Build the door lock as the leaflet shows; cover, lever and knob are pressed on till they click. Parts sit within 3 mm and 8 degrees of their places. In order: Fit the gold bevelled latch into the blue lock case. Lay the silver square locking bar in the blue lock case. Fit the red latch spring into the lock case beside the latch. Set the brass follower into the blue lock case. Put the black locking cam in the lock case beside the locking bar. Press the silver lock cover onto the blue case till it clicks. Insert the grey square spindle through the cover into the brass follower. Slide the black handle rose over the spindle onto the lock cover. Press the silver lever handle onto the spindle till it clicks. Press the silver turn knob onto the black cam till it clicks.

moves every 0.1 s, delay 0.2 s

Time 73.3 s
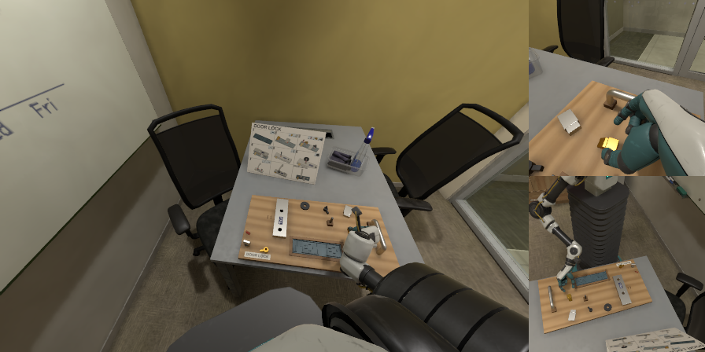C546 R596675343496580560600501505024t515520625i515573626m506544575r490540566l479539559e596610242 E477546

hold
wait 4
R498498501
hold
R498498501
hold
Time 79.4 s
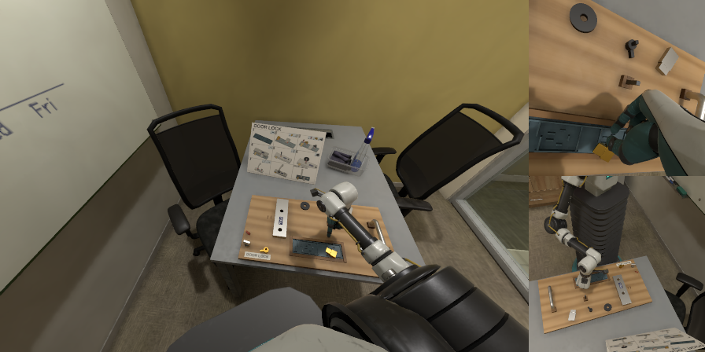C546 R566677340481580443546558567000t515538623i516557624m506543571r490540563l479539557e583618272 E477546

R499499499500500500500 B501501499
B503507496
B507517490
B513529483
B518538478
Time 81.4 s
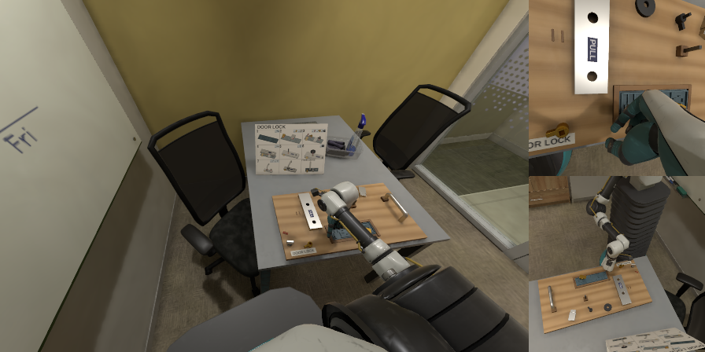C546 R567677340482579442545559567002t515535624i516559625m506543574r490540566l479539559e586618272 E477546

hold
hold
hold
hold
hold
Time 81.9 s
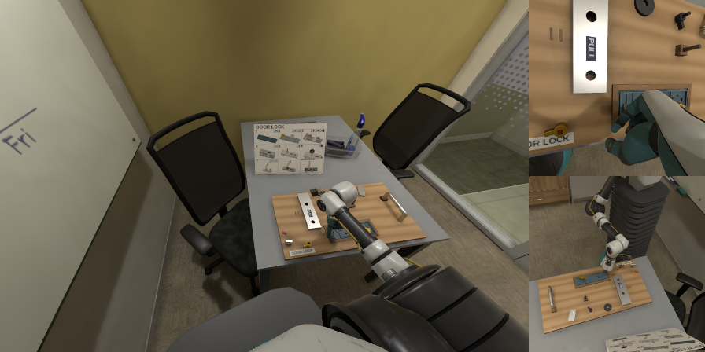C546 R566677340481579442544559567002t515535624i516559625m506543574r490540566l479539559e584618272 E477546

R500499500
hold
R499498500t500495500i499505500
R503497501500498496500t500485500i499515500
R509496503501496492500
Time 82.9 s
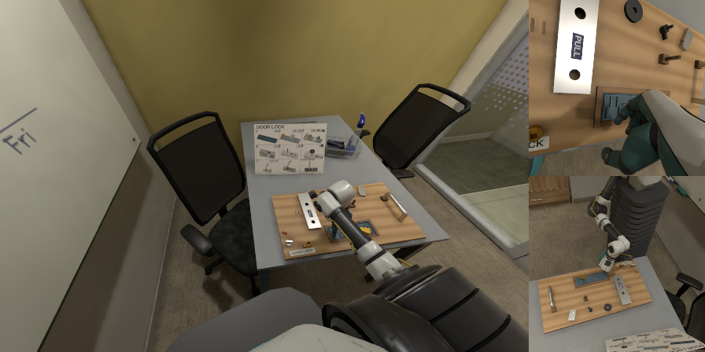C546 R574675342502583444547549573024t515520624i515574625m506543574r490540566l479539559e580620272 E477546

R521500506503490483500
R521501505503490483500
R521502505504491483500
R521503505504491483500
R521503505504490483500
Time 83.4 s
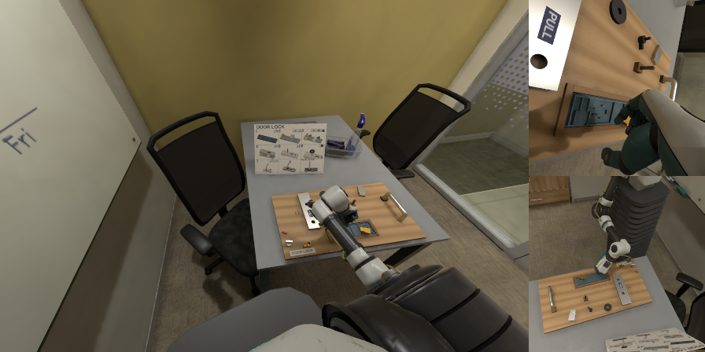C546 R586676346535580451546531583024t515520624i515574625m506543574r490540566l479539559e574624271 E477546

R521504505504490484500
R521505505505490484500
R521507505505491483500
R521508505505491484500
R518508505505492486500
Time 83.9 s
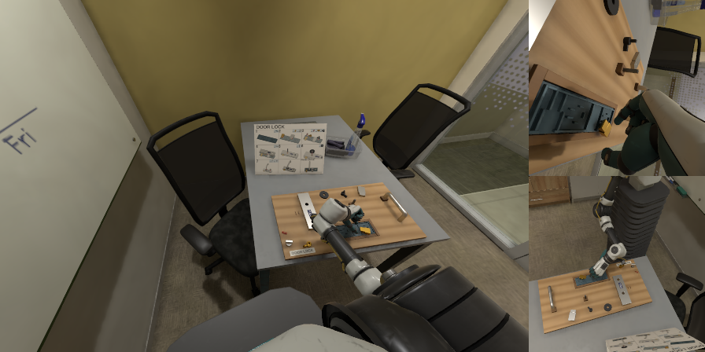C546 R598678350564569466537512592024t515520624i515574625m506543574r490540566l479539559e572626267 E477546

R514506503504493489500
R507503501502496494500
hold
hold
hold
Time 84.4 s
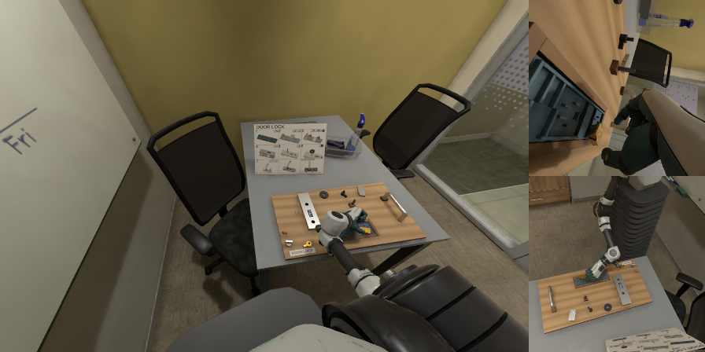C546 R606681352579557477528500596024t515520624i515574625m506543574r490540566l479539559e571627264 E477546

hold
R500498500
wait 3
R508508496501499499500
R516517494
R514519494500499500500
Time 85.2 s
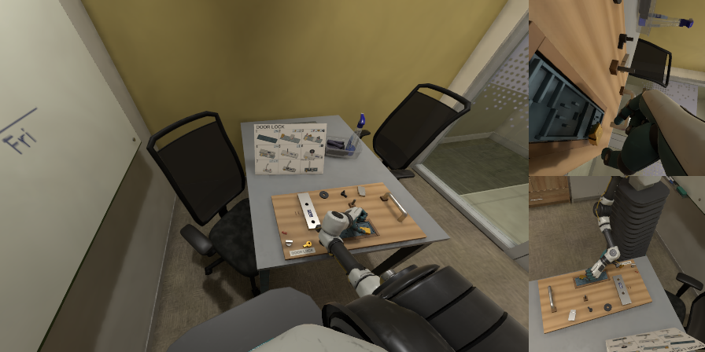C546 R606681352579558477528500596024t515520624i515574625m506543574r490540566l479539559e571627264 E477546

R507515498
R501508499
hold
R499499500
Rt500506500i500494500
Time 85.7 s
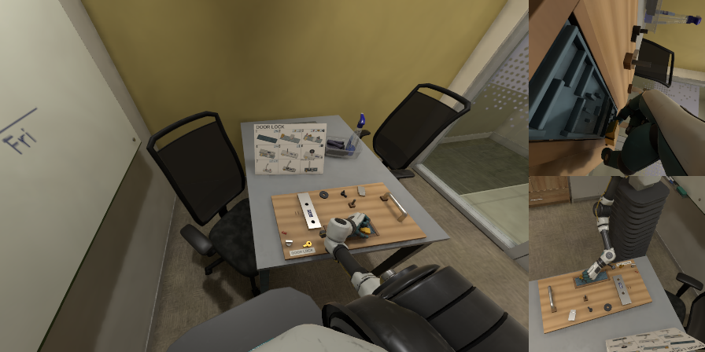C546 R612689350579557478527500596024t515520624i515574625m506543574r490540566l479539559e571627265 E477546

Rt500513500i500488500
Ri500488500
Rt500502500i500496500
Rt500502498i501496498m500500499r500500499
Rt501510496i502489495m500500497r500500497l501500498
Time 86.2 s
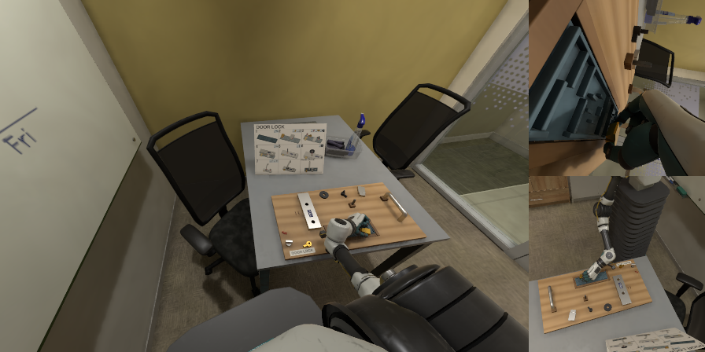C546 R612690350579557478527500596011t515528625i515566626m507543574r490540566l479539559e571627265 E477546

Rt502518494i503484494
Rm500500497r500500497l501500497
Rt501518495i502484495m500500497r500500497
Rm500500497l501500497
R499498500m500500497r500500497
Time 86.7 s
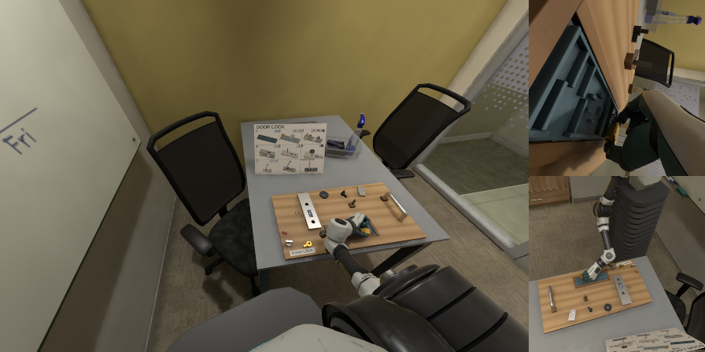C546 R612690350579557478527500596010t515528623i516564624m507543571r490540563l479539557e571627265 E477546

Rt502517495m500500497l500500498
R499495500m500500497r500501497l500500498
R499489500
R498483501501501502500m500501497r500501498l500501498
R495478504503502507500
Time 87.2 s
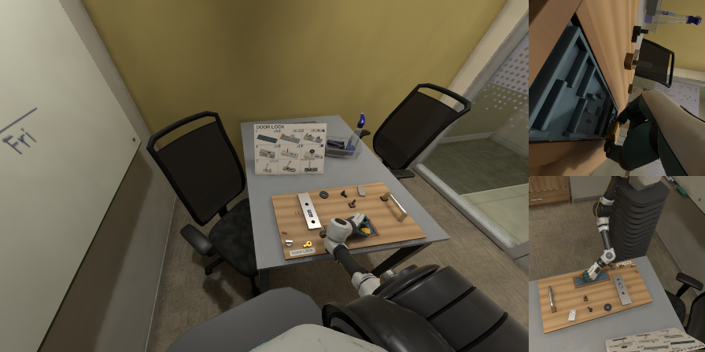C546 R612689350579557478527500596010t516529624i515565625m507543566r490540559l479539554e571627265 E477546

R492475506504502513500
R489473508505503516500t501517495m500501499r500501499l500501499
R488474508505503518500
R488477508506503519500
R488481508506503519500r499502499l500501500
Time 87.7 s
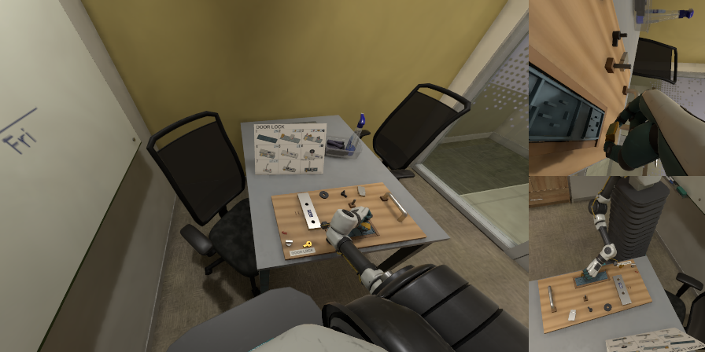C546 R609680352568570479530499596010t516529624i515565625m507545563r490541557l478540552e580623263 E477546

R488485508506504518500
R488488508507504518500
R488491508507504518500
R489493508507503518500
R489495508508503518500
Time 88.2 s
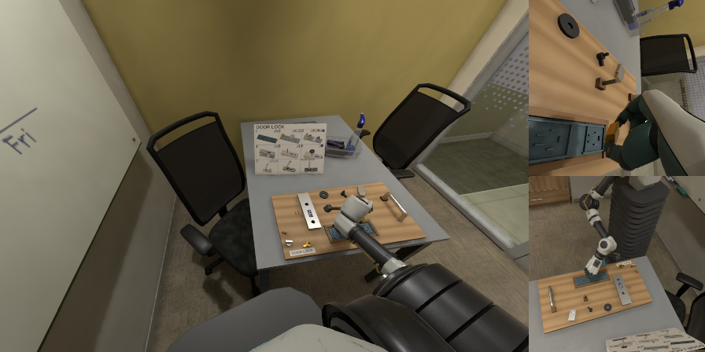C546 R602672357541590485535499593011t516529624i515565625m507545563r490543556l478542551e593613264 E477546

R489496508508503519500
R489498508508503518500
R489499508508504518500
R489501507508504517500
R488503507509503517500
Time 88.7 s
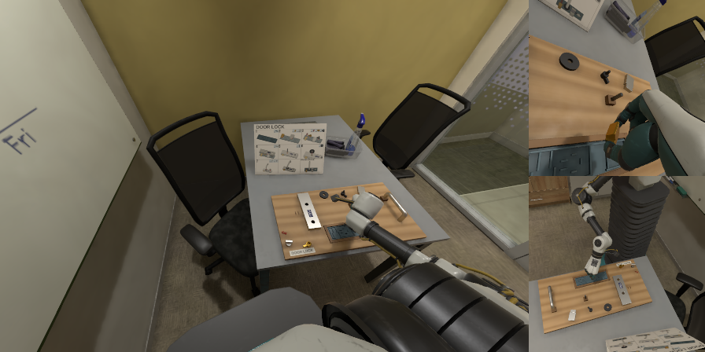C546 R595671361509600496541500591011t516529624i515565625m507545563r490543556l478542551e602602265 E477546

R489506507509503517500
R489509507509503517500
R489513507509503517500
R488517507510503517500
R488520507510504517500
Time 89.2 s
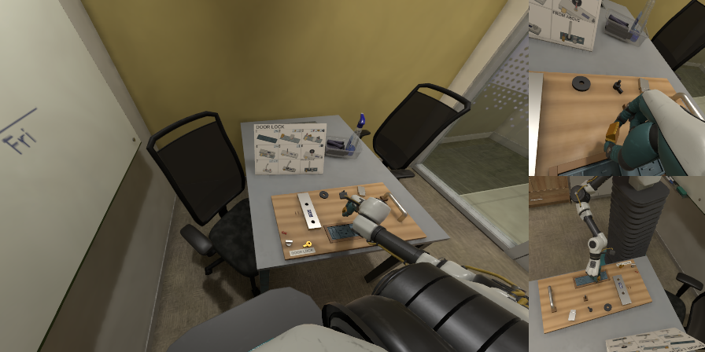C546 R588674366478597511546500589011t516529624i515565625m507545563r489543556l478542551e604601263 E477546

R489521506509503515500
R490519505507503512500
R493513503505502508500
hold
hold
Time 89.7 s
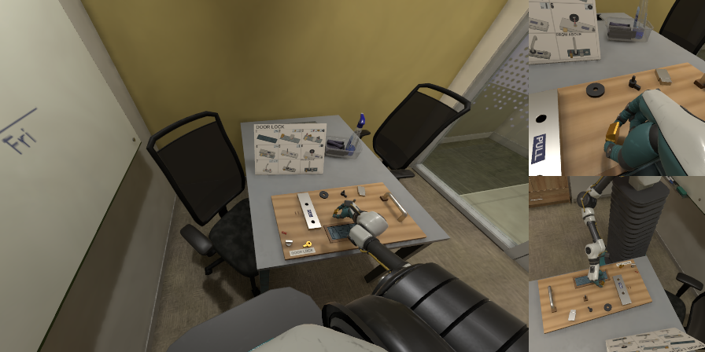C546 R582684369454584527551500586011t515529624i515565625m507545563r489543556l478542551e594612261 E477546

hold
hold
R499498500
R498500501
R497502501
R497504501501500500500
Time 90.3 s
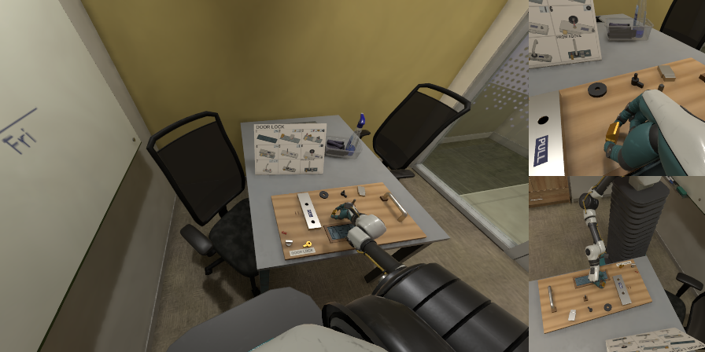C546 R582686370451582530552500586011t515529624i515565625m507545563r489543556l478542551e592614261 E477546

R497504501
R497504500
R497503500
R498504499
R499504499
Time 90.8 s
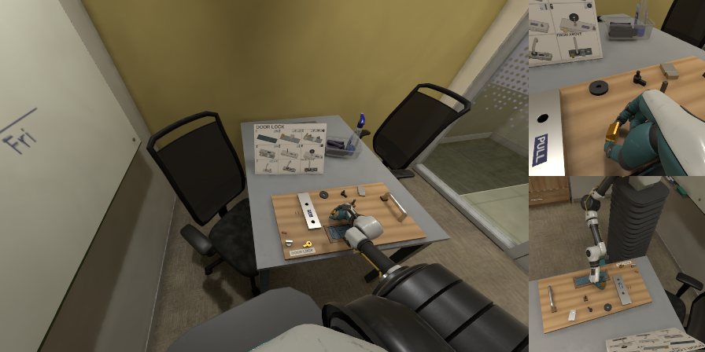C546 R581689371451582530552499586011t515529624i515565625m507545563r489543556l478542551e589616262 E477546

R499502499
R499498499
hold
hold
Rt500517495
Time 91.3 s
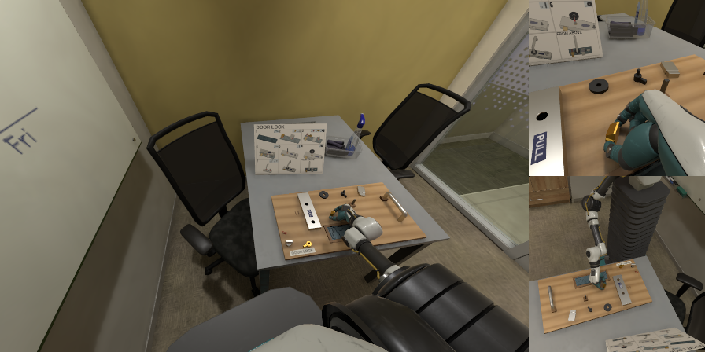C546 R581690371451582530552499586011t516529624i515565625m507545563r489543556l478542551e588617262 E477546

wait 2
Rt500512497i502488497
Rt500503499i500496499
Rt500499500i500501500
Rt500496500i500503500
Rt500494500i500505500m500500501
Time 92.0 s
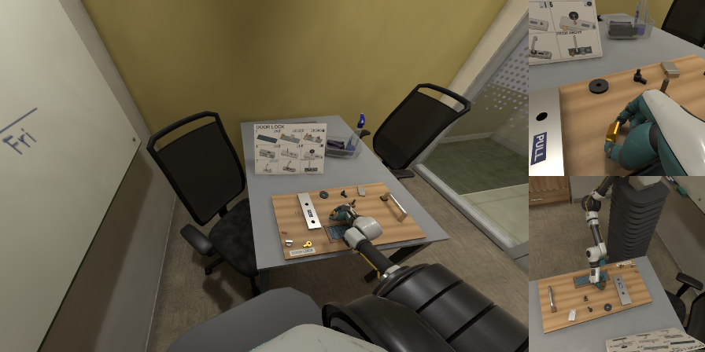C546 R581690371451582530552499586011t515529624i515565625m507545563r489543556l478542551e588617262 E477546

Rt500492500i500507500m500499505r500499502l500500503
Ri500505500m500499506r500498506l501498505
Rt500497501m500500506r500499504l500499503
R499497500m499500506r500499506l501498505
R499492500m499499505r500499505
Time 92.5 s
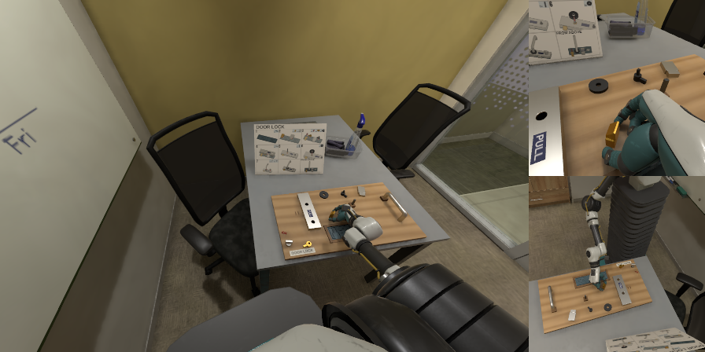C546 R581690371451582530552499586023t515521624i515573625m507544567r490542558l478541554e588617262 E477546

R498484500499500499500m500499504
R497472500497500495500l501500502
R496461501494500491500r500500501
R495452502492500487500
R493451503490500484500
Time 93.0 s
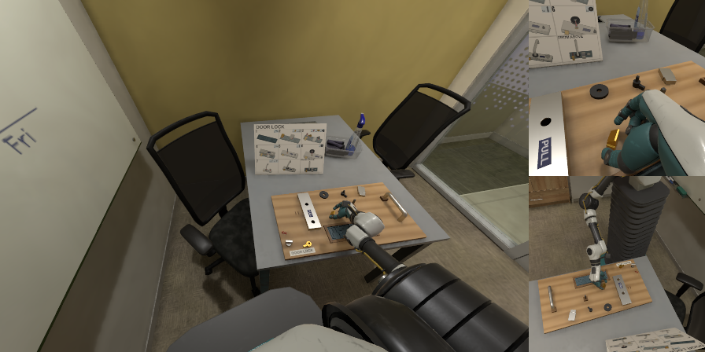C546 R580684371453584529552500585024t515520625i515574625m506543574r490540565l479539559e592614261 E477546

R493456504489500483500
R493464504489500483500
R493472504489499483500
R493478504489500483500
R493484504489500483500
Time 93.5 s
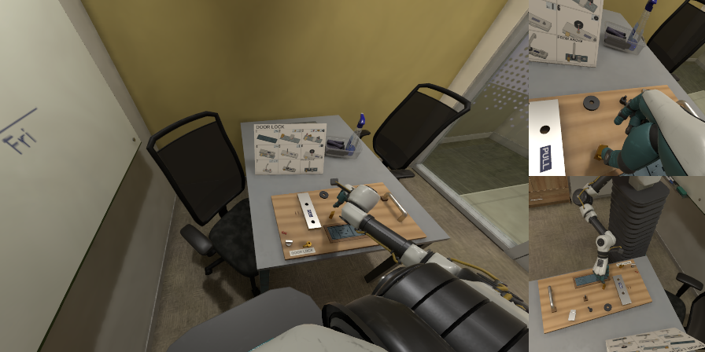C546 R579663372478596514552499585024t515520625i515574625m507543574r490541566l479539560e601603267 E477546

R493489504489500482500
R494494503489500482500
R493496503489500482500
R493499503489500483500
R493502503489500483500
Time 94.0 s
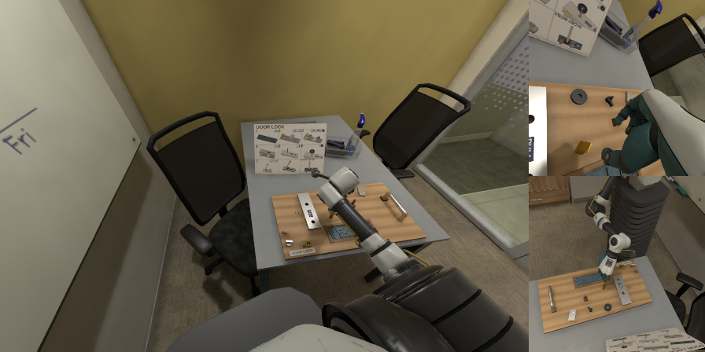C546 R577656373511599494552500586024t515520625i515574625m507543574r490541566l479539560e584616276 E477546

R494507503489500483500
R494512503489500482500
R493519503490500482500
R493526503490500483500
R494532503491500484500
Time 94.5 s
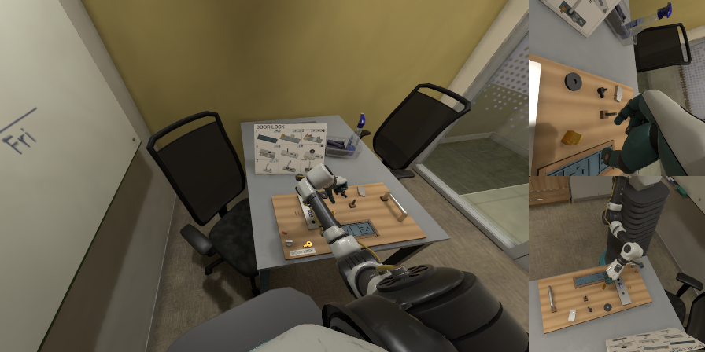C546 R576660374540588475552501586024t515520625i515574625m507543574r490541566l479539560e560624285 E477546

R495537502491500484500
R496537501492500487500
R497533500494500490500
R498522499497500494500
R499509498499499497500
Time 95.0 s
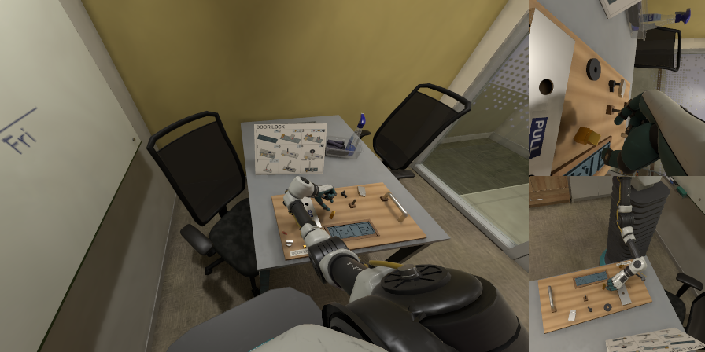C546 R574676375561570462552501585024t515520625i515574625m507543574r490541566l479539560e542623294 E477546

hold
R500498498500500500500
hold
hold
R508510493500501500500
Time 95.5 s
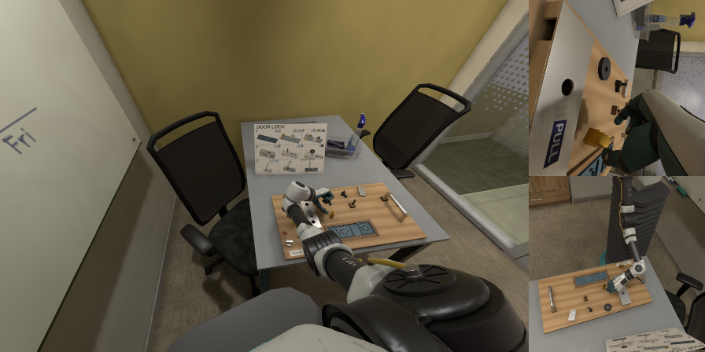C546 R574680375564567461552500586024t515520625i515574625m507543574r490541566l479539560e538620298 E477546

R515520488500502501500
R514524488
R507518493
R502509497
hold
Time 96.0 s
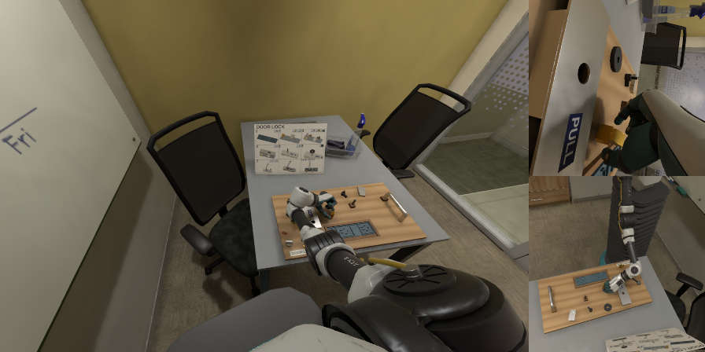C546 R578688372562567460553501585024t515520625i515574625m507543574r490541566l479539560e539620298 E477546

R499498499
Rt500507500i500495501
Rt500513500i500489501
Rt500513500i500489500
Rt500503499i500496499
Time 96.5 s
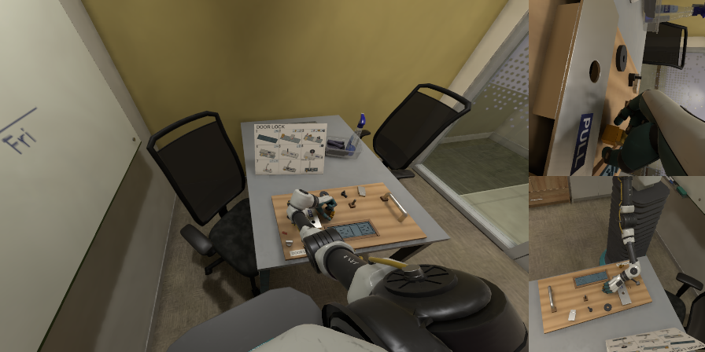C546 R579690372562567460553501585022t515521625i515573625m507543574r490541566l479539560e538620299 E477546

Rt501508497i502491497m500500499r500500499l500500499
Rt502515495i503484495m500500497r500500497l500500497
Rt502520494i503481494l501500497
Rm500500497r500500497
Rt502520494m500500497r500500497l501501497
